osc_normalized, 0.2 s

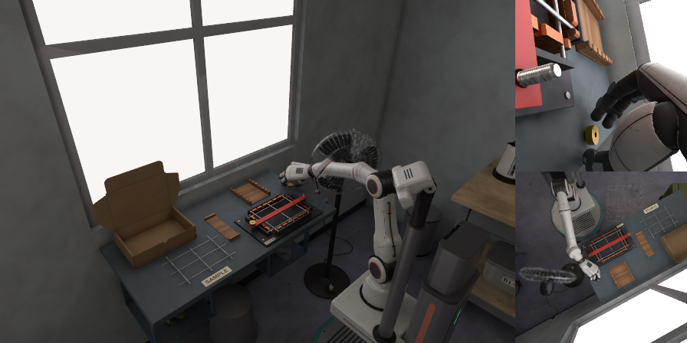R 758 -149 25, 51 -34 -79, 73 66 18, 43, tips 20 35 176, 33 99 178, 9 99 178, -14 57 93, -31 55 84. Base. Camera -381 1093 1101, 65 -56 -51, -66 -75 0

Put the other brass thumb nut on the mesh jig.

[0.000, 0.000, 0.000, 0.000, 0.000, 0.000, 0.38, 0.001, 0.009, 0.005, 0.000, -0.019, 0.000, 0.000, -0.013, 0.000, 0.000, 0.000, 0.000, 0.000, 0.000, 0.000, 0.000, 0.000, 0.000]
